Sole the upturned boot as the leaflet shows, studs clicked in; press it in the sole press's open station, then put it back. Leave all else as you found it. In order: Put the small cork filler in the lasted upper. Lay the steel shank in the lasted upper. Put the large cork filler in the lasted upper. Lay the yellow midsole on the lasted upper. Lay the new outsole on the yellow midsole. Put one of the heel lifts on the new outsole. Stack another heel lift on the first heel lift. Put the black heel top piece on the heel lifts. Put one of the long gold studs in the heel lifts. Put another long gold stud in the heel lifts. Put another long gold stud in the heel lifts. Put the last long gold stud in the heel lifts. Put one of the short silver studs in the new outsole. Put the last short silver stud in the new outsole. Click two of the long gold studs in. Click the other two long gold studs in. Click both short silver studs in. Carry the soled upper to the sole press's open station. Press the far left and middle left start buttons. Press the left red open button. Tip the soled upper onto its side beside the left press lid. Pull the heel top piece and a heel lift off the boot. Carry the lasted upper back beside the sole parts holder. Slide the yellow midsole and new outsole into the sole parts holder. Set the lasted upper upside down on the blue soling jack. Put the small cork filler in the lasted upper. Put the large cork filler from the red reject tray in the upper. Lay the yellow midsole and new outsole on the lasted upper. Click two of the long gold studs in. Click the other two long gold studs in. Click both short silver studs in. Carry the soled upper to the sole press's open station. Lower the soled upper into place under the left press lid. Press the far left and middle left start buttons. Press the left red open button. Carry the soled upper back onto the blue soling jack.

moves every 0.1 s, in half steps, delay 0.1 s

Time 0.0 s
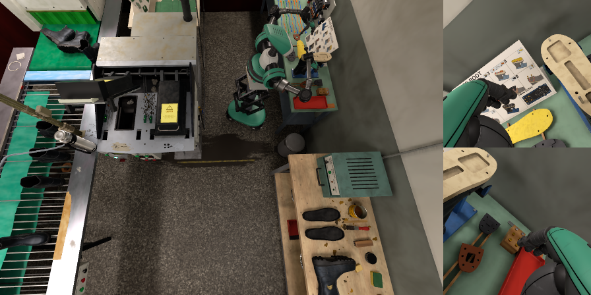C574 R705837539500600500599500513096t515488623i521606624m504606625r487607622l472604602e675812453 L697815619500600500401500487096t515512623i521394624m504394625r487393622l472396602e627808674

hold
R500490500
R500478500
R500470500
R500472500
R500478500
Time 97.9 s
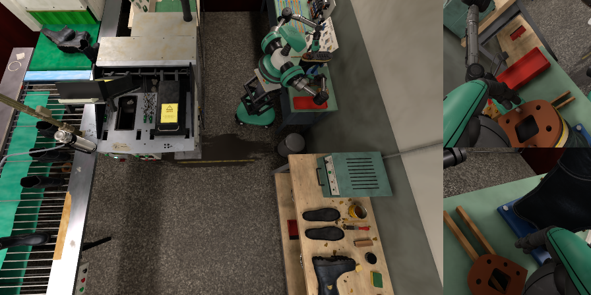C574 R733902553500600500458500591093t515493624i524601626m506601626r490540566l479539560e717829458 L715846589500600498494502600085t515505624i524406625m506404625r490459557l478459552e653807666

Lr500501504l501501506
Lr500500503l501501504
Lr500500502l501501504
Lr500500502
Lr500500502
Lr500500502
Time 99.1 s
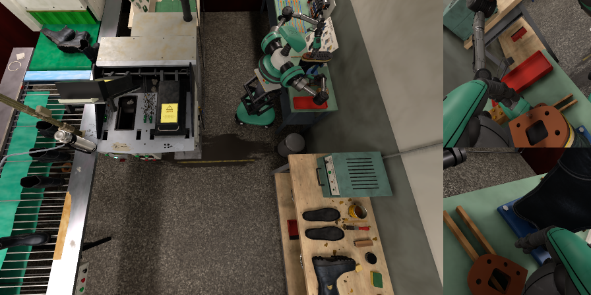C574 R733902553500600500458500591093t515493624i524601626m506601626r490540566l479539560e717829458 L715837589500600498494502600089t515505624i524401625m506401625r490460566l479461559e653803665

L500486500
hold
hold
hold
Lt500501500i498499500m499506500
Lt501503500i496496500m498527493
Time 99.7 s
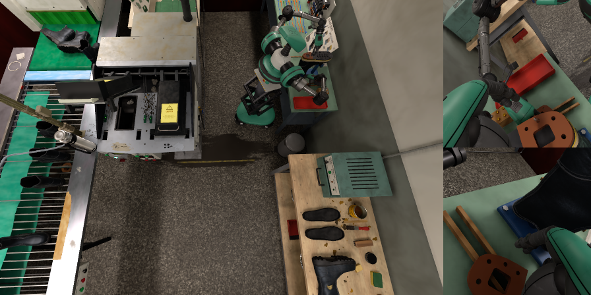C574 R733902553500600500458500591093t515493624i524601626m506601626r490540566l479539560e717829457 L715832589500600498494502600089t515505624i524401625m506401625r490460566l479461559e654802664

Lt500505500i493494499m499549472
Lt500506499i493495498m501545455
Lt500504499m502525462
Lm501507480
Lm500502493
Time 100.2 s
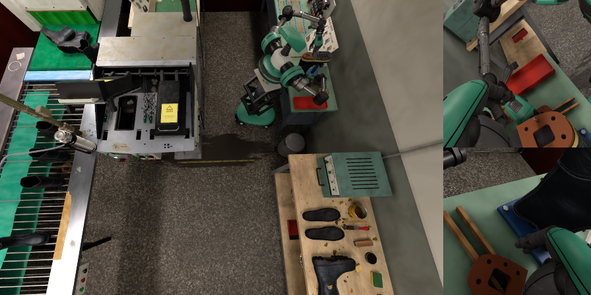C574 R733902553500600500458500591093t515493624i524601626m506601626r490540566l479539560e717829457 L715832589500600498494502600071t515511623i516397625m506455583r490460566l479461559e654802664

Lm500501495
hold
R500504500 L500500506502500501500
R503518499500498500500 L500498528504496501500
R503534497 L501496552506492500500
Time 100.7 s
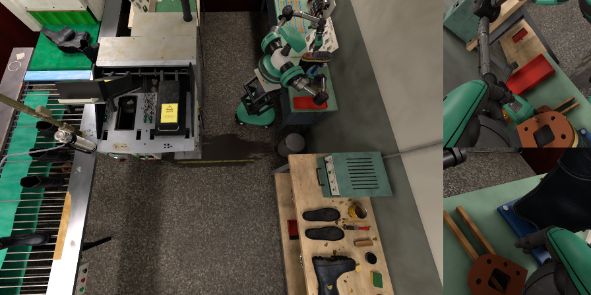C574 R733902553500600500458500591093t515493624i524601626m506601626r490540566l479539560e717829458 L715832590500600499494501600070t515512623i515398625m506457575r490460566l479461559e654802664

R503540499 L501496578508488501500e467500519
R500534500t500503500i500500499m500497500 L502496593512486503500e462498519
R500518500t500509500i500494500m500492500 L501496600512484503500e460498519
Rt500512500i500492500m500489500 L501496600512482503500e465502516
Rt500511500m500488500 L501494600514484503500e469502513
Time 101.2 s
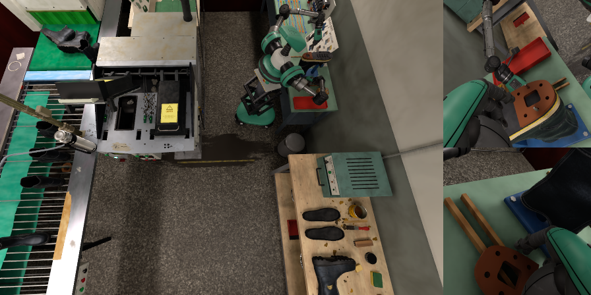C574 R733910553500600500457500590086t515497625i524599627m506598626r490540566l479539560e718832459 L716831609498600506483494598070t515512623i515398625m506457574r490460566l479461559e645802669

Rt500507500i500493499m500493500 L501494600514484503500e475498509
R498500499t500498500i500491499m500501500 L502496598514484503500e477500508
Rt499501500i500501500m501500500 L502494598512484503500e480500507
Rt500508500m500498499r500500499l500500499 L503496596511484504500e483498504
Rt501515500i500502500m500495499r500500497l501500497 L502496591512486503500
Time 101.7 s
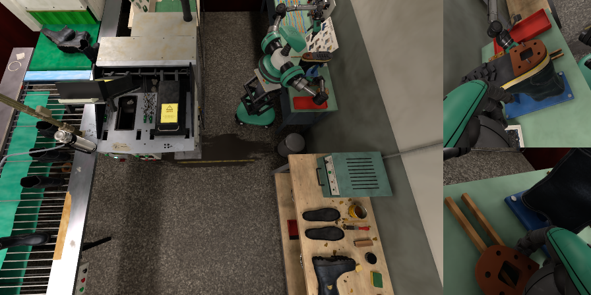C574 R733910553500600500457500590076t515500624i524589625m506592626r490540566l479539560e718832459 L716830635494599515469484594070t515512623i515398625m506457574r490460566l479461559e639802672

Rt501514500i500496500m500493499 L501496574512488503500
Rm500492500r500500497l501501497 L500496554507492503500
Ri499494501m500490500r500500497l501501497 L500498528504496501500
Rt500512500m500491500 L501500509502498501500
Rr500500497l500500498
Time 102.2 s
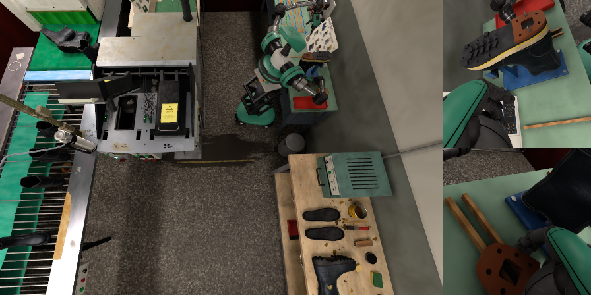C574 R733910553500600500457500590073t516504624i524592626m506593625r490540562l479540556e718832459 L716829652490597521461477589070t515512623i515398625m506457574r490460566l479461559e637802672

hold
Ri500495500r500501497l500500498
hold
R500496500
R500484500r500501498l500501499
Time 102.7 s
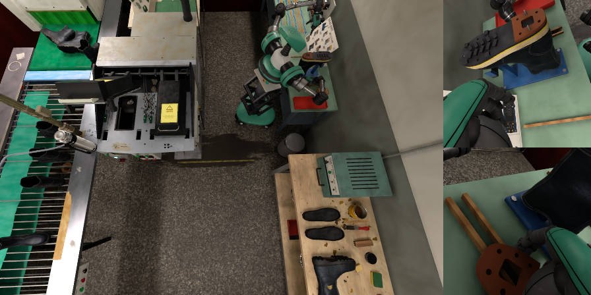C574 R733910553500600500457500590073t516504624i524591626m506593625r490541558l479540553e718832459 L716829652490597522461476589070t515512623i515398625m506457574r490460566l479461559e637802672

R500466500
R500448500
R502432501500502500500r499501499l500501499e492476488
R500414500500506500500e489470485
R499398502500508500500e485468479
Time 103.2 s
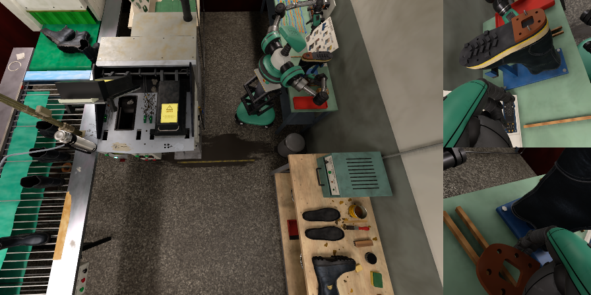C574 R734898553500600500458500591073t516504624i524591626m506593625r490542556l478541551e717829457 L716829652490597522461476589070t515512623i515398625m506457574r490460566l479461559e637802672

R500392500500510500500e487472484
R502388501500510500500e488472487
R500388500499510502500e489472489
R499386502499510502500
R499388502500510500500 L498500499
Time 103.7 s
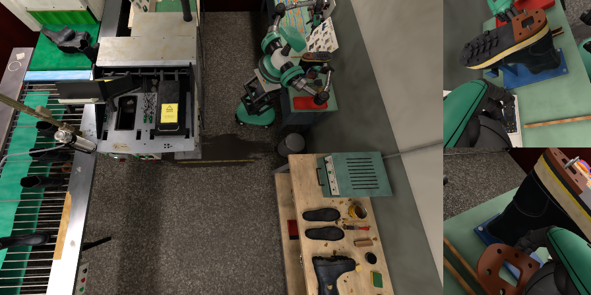C574 R734870553501600500466500594073t516504624i524591626m506593625r490542556l478542551e713821453 L716829652490597522461476589070t515512623i515398625m506457574r490460566l479461559e637802672

R499392504500510500500
R498390510500512500500
R492394520499512502500
R483400538499512502500e518458531
R475416559500512500500e524452542
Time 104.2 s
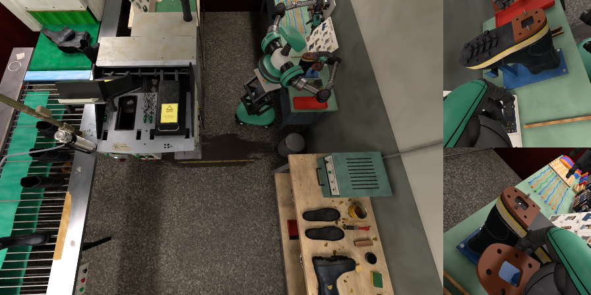C574 R732842556500600500476500597073t516504624i524591626m506593625r490542556l478542551e714815455 L716829652490597522461476589070t515512623i515397625m506457574r490460566l479461559e637802672

R465440578500514500500e528450554
R457462591500512500500
R455484598500512500500
R455498598500510500500
R456512594502510501500e521466573
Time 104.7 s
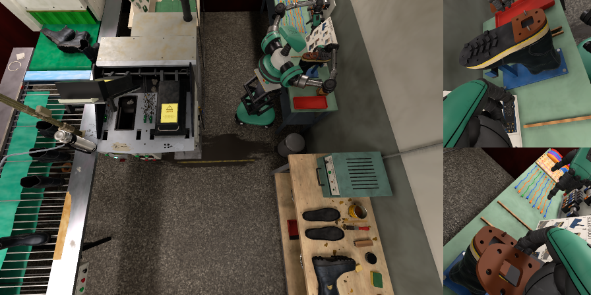C574 R722831577500600499487501599073t516504624i524591626m506593625r490542556l478542551e721803470 L716829652490597522461476589070t515512623i515397625m506457574r490460566l479461559e637802672

R462524580503510499500
R478540545503508499500
R492544514
R501530498
R501510496
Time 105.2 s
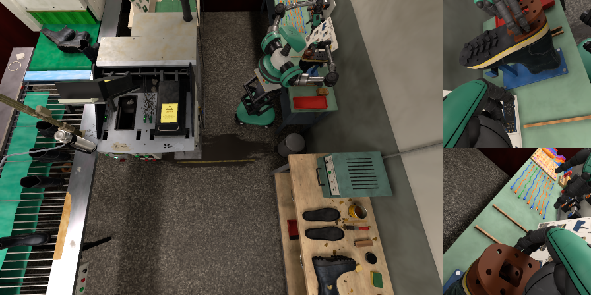C574 R715839591500600500493500600073t516504624i524591626m506593625r490542556l478542551e725799482 L716829652490597522461476589070t515512623i515397625m506457574r490460566l479461559e637802672

hold
hold
hold
R501506498500498500500
R501514496502496501500
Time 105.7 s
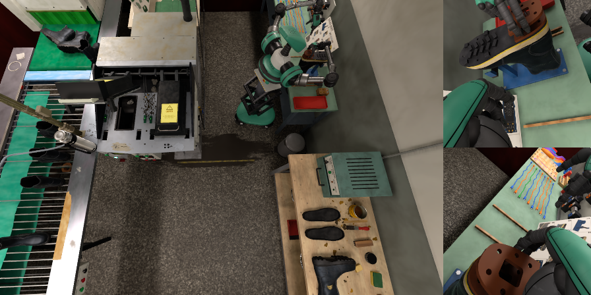C574 R715839591500600500493500600073t516504624i524591626m506593625r490542556l478542551e725799482 L716829652490597522461476589070t515512623i515397625m506457574r490460566l479461559e637802672

R501518496
R501518496
R501518498
R500518500t499509500i500497500m500494500r500501500
R498512499t500503500i500499500m500498500
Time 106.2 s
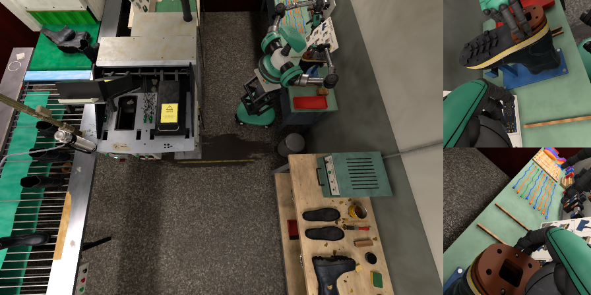C574 R716844590500600501491499600073t516504624i524592626m506593625r490542556l478542551e726802481 L716829652490597522461476589071t515512623i515397624m506457574r490460566l479461559e637802672

Rt500499500i500501500m500501500r500499500
Rt500499500i500501500r500499500
R500500500t500498500i500502500m500502500
Rt500498500i500503500m500502500
Rt500493500i500506500m500506500r500500501l500499501
Rt500493500m500505500r500498503
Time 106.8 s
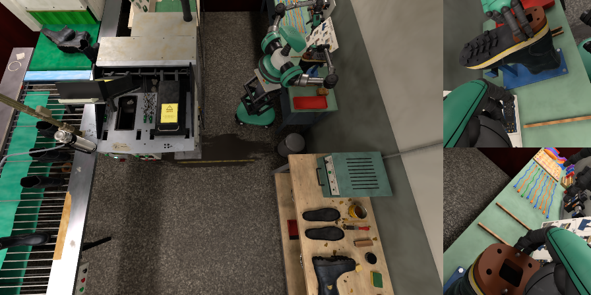C574 R716845590500600501491499600078t515502624i524594626m506596625r490542556l478542551e726802481 L716829652490597522461476589071t515512623i515396624m506457574r490460566l479461559e637802672

Ri500502500m500502500r500499506l501498505
Rl501499503
Rr500500503l501498504
Rr500500502l501499503
Rr500500502
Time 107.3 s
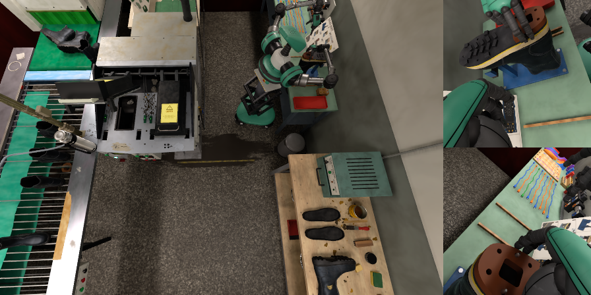C574 R716845590500600501491499600089t515495624i524599626m506599625r490540562l479539555e726802481 L716829652490597522461476589071t515512623i515396624m506457574r490460566l479461559e637802672

Rr500500502l500500502
Rr500500502
Rr500500502l500500501
R500494500l500501501
R500472500e496486500
R504448495t500504500i500498500m500497500e492478499
R520444476t500504501i500499500m500499500
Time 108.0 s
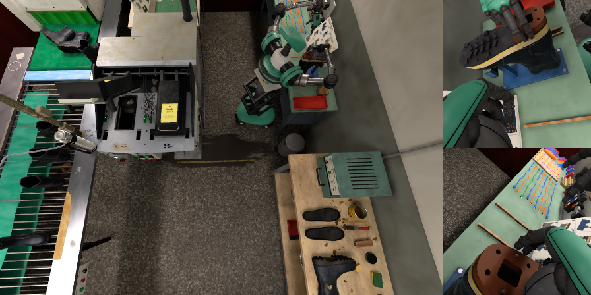C574 R716843590500600501491499600089t515494624i524599626m506599625r490540566l478539559e726801481 L716829652490597522461476589071t515512623i515396624m506457574r490460566l479461559e637802672

R543454452t500509501i500497500m500496500r500500499l501500499
R561476432t500501500i500499500m500499500r500500501l501500500
R572490421t500504500i500499500m500498500r500500499
R576498418500502500500t499497500i500499500m500499500r500500501l500500501e478528442
R574500417e476522447
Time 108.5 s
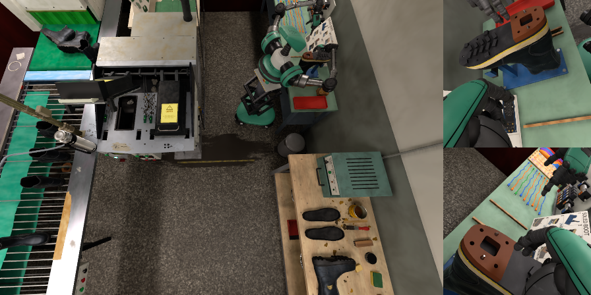C574 R727834578500600502491498600080t515501625i524596626m506596625r490540566l479539559e722804471 L716829652490597522461476589071t515512623i515396624m506457574r490460566l479461559e637802672

R574500417498502499500e478522457
R573502419e480518464
R576514423
R579524430
R575550446498502499500
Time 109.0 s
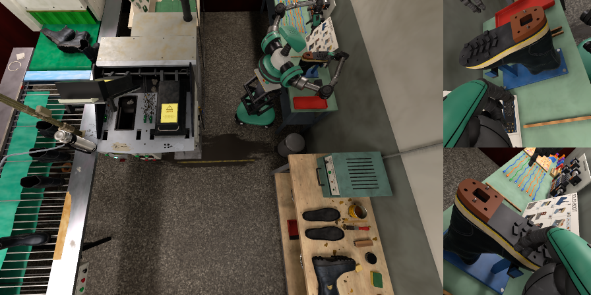C574 R747834557500600501492499600082t515498625i524595626m506595625r490540566l479539560e717810459 L716829652490597522461476589071t515512623i515396624m506457574r490460566l479461559e637802672

R566570464
R555588485498502499500
R543598504e513520511
R532602521e515518517
R526602527500502500500
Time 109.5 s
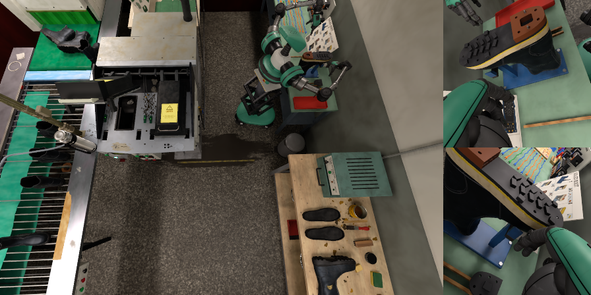C574 R763853550500600501493499600082t515498625i524595626m506595625r490540566l479539560e718816459 L716829652490597522461476589071t515512623i515396624m506457574r490460566l479461559e637802672

R522604530
R522604530501502498500
R520604530
R521602528e522528537
R518594524
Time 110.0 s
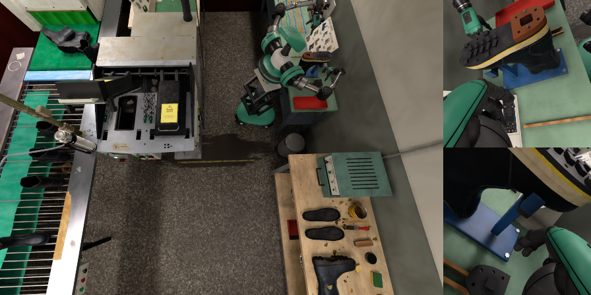C574 R770880557500600501495499600081t515498625i524595626m506595625r490540566l479539560e723824466 L716829652490597522461476589071t515512623i515396624m506457574r490460566l479461559e637802672

R514582519499502497500
R506568511
R502554505
R500530500
hold
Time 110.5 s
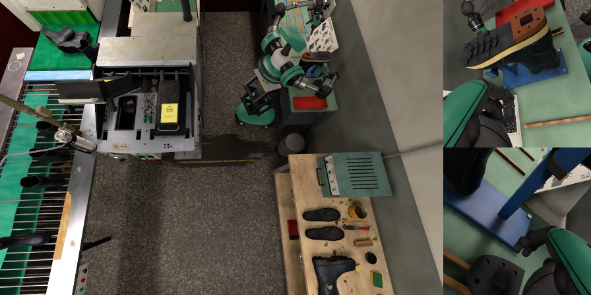C574 R773900561500600500495500600081t515498625i524595626m506595625r490540566l479539560e727831473 L716829652490597522461476589071t515512623i515396624m506457574r490460566l479461559e637802672

R500500500
hold
hold
R502516501
R502532501
R502540501
